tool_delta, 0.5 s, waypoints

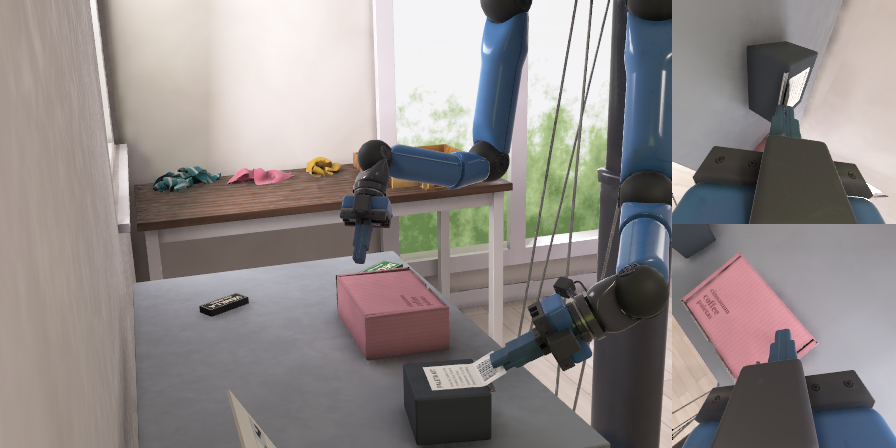R 23 493 1532, -20 77 -61, -95 0 31, 0. L 219 527 1098, -86 49 11, -50 -87 -4, 0. Base. Camera 622, -1 27 96, 100 5 0

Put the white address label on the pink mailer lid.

R500500500 L496537479500500500499 B500500500
